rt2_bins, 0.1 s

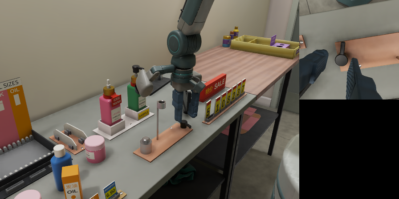R 520 -119 46, 1 0 -100, 40 92 0, 37. Camera 79 508 474, 61 -66 -43, -74 -67 -1

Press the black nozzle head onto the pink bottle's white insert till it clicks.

0 128 128 123 128 128 128 149
